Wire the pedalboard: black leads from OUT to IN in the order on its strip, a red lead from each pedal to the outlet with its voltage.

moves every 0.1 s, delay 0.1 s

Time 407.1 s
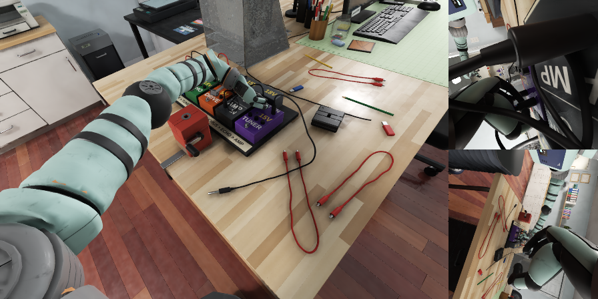C550 R615555256513564575401500517014t514521590i514558592m505537562e605524154 L519603378577558527467500594004t515470589i515445592m505462553e453558324 E528538

Lt499509501i499495499m500501504
Lt500507501m500502506
Lt500503501i500501500m500501504
Lm500502505
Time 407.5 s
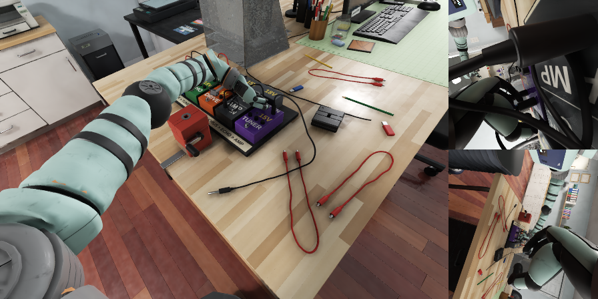C550 R615555256513564575401500517014t514521590i514558592m505537562e605524154 L519603378577558527467500594014t514478590i514441591m506464557e453558324 E528538

L498497497m500501506
L495493496
L492487495m499499505
L490480494m499498502e484480502
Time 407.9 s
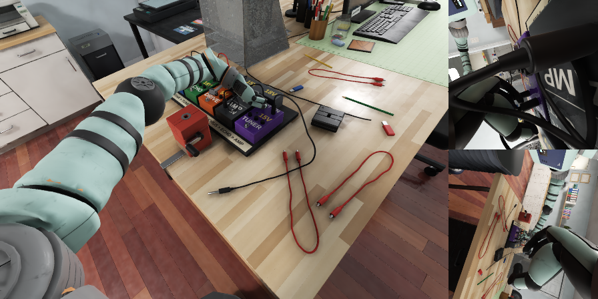C550 R615555256513565575401500517014t514521590i514558592m505537562e605524154 L517602378577558527467500594012t514479590i514443591m506465563e450556325 E528538

L491472495m500499500e487477501
L492466496
L492465496m500500499
L490464496
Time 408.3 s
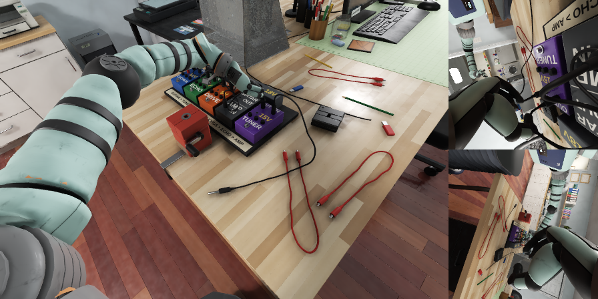C550 R615555256513564575401500517014t514521590i514558592m505537562e605524154 L514589377577558527467500594013t514478590i514443591m505464563e442546325 E528538

L485467494
L480471492
L482479492
L487487494
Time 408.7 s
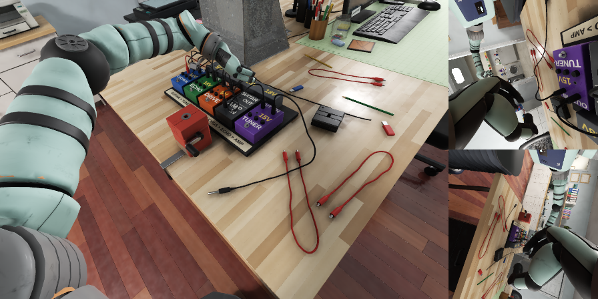C550 R615555256513564575401500517014t514521590i514558592m505537562e605524154 L507576374577558527467500594013t514478590i514443591m505464563e433536324 E528538

L493494497
hold
hold
hold
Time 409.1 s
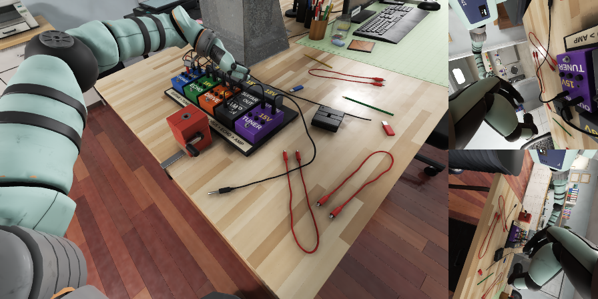C550 R615555257513565575401500517014t514521590i514558592m505537562e605524154 L505574373577558527467500594013t514478590i514443591m505464563e429534323 E528538

L498499499499499502500t500498500i500502500
L497501499497498505500t501495498i501505498m500500499
L495503499495496509500t500498500i500502500
L494505500494494512500t501494498i501506498m500500499
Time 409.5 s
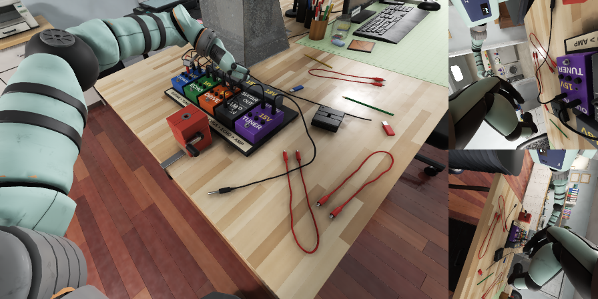C550 R615555256513564575401500517014t514521590i514558592m505537562e605524154 L504575374573563527465501594009t514476590i515445590m505464562e430534323 E528538

L494506500493493514500t500501501i500499501m500499500
L493508500492493515500
L492507500492492515500m500500501
L492507500492492515500
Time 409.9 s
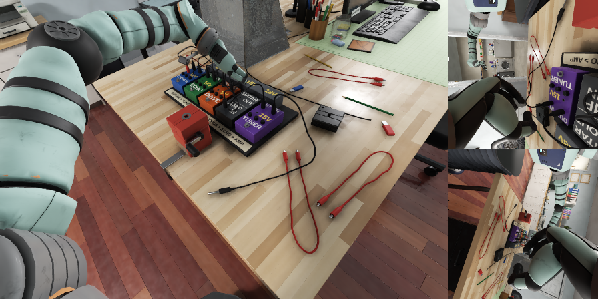C550 R615555256513565575401500517014t514521590i514558592m505537562e605524154 L501580374555580525455503589009t515475590i515445591m505463562e433531323 E528538

L493507501492493515500
L493508501492493515500
L494510500493493513500
L495512500494494512500
